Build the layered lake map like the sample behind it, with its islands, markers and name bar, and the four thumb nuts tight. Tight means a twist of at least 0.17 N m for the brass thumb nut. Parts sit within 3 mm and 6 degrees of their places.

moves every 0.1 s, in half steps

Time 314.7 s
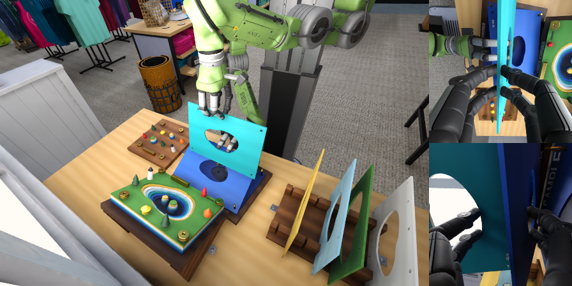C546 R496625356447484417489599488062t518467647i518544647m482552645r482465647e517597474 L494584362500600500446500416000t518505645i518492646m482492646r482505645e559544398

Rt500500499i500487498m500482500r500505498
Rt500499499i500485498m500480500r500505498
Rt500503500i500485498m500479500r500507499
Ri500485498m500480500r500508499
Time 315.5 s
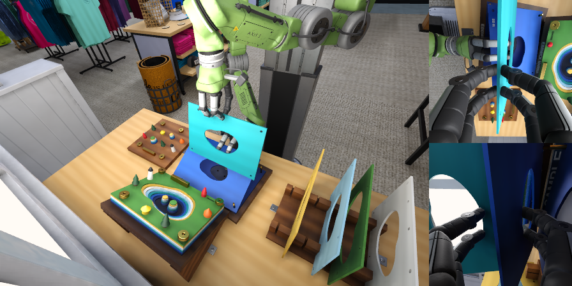C546 R496624355447484417490599487046t518471645i518533646m482542646r482468646e517597474 L494585362500600500446500416000t518505645i518492646m482492646r482505645e559544398

Rt500504499i500486497m500480498r500514497
Rt500505499i500486497m500481498r500515497
Rt500505499m500481498r500516496
Rt500506499i500487497m500481498r500516496
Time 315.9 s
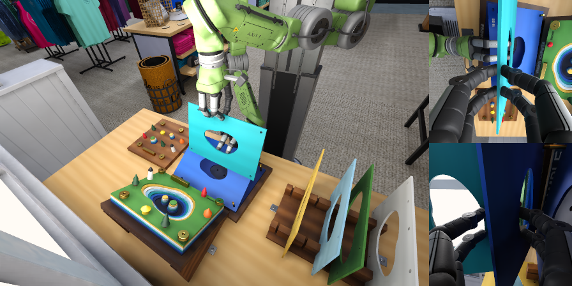C546 R496624355447483417490599487039t518473645i518529646m482538646r482470645e517597474 L494585362500600500446500416000t518505645i518492646m482492645r482505645e559544398

Rt500506498i500487496m500480497r500517495
Rt500505499i500490497m500485498r500513497
Rt500501499i500497499m500495499r500504499
Rt500499500i500502500m500501500r500499500
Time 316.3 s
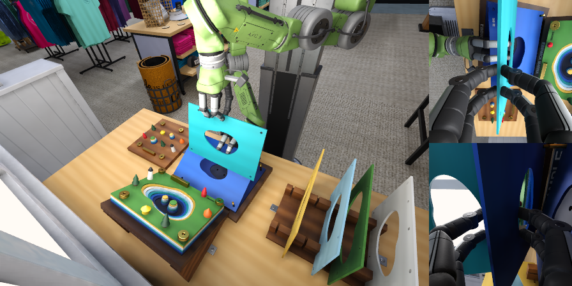C546 R496624355447483417490599487038t518474645i518528645m482537645r482471645e517597474 L494585362499600500446500416000t518505645i518492646m482492645r482505645e559544398

Rt500498500i500502500m500502500r500498500
Rt500498500i500501500m500500501r500498500
Rt500498500i500499500m500497501r500498500
Rt500492501i500501500m500498501r500495500
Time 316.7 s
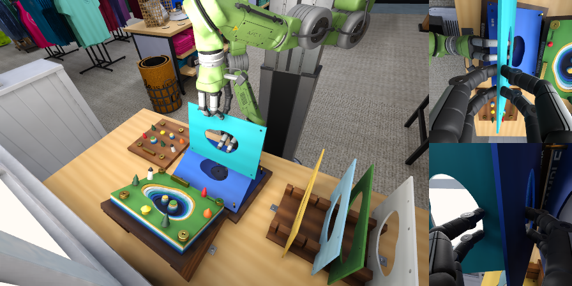C546 R496624356447484417490599487051t518471645i518537646m482548645r482467646e517597474 L494584362500600500446499416000t518505645i518492646m482492646r482505645e559544398

Rt500488501i500503500m500498501r500492501 Li500545460m500543465r500462473
Rt500486501i500503500m500496502r500491501
Rt500489501r500494501
Rt500498501m500489502r500499500
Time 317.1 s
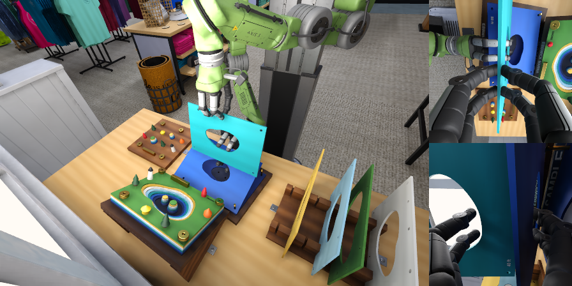C546 R496624355447483417489599487070t518457646i518543646m482552646r482458647e517597474 L494584362500600500446500416000t518505645i518493646m482493645r482506645e559544398

Rt500502500i500498500m500491501
Rt500504500
hold
hold
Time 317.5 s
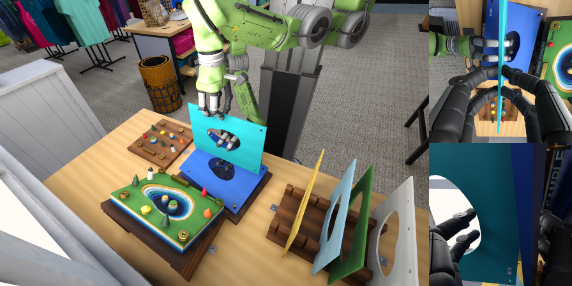C546 R496624355447483417489599487066t518459647i518541647m482544647r482459646e518597474 L494584362500600500446500416000t518506645i518493646m482493645r482506646e559544398

R502500504m500499500
hold
Rm500500499
R503500503m500501499
hold
